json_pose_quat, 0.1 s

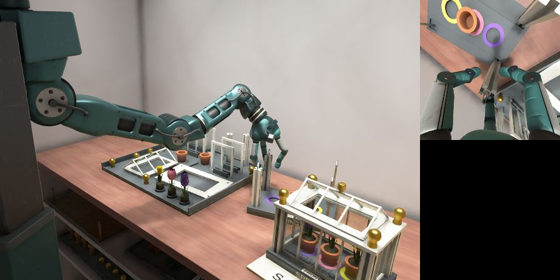R 541 -443 117, 4 -19 -98, 18 97 -17, 41, tips 0 -29 152, 25 14 152, -25 14 152. Base. Camera -523 -533 573, 91 25 -34, 27 -96 2
{"arm": {"position": [0.541, -0.443, 0.117], "rotation": [0.030, 0.088, 0.991, -0.091], "gripper": 0.041, "thumb": [0.000, -0.029, 0.152], "index": [0.025, 0.014, 0.152], "middle": [-0.025, 0.014, 0.152]}, "base": [0.000, 0.000, 0.000]}

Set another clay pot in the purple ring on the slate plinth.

{"arm": {"position": [0.542, -0.441, 0.127], "rotation": [0.031, 0.084, 0.992, -0.091], "gripper": 0.049, "thumb": [0.000, -0.034, 0.152], "index": [0.030, 0.017, 0.152], "middle": [-0.029, 0.017, 0.152]}}
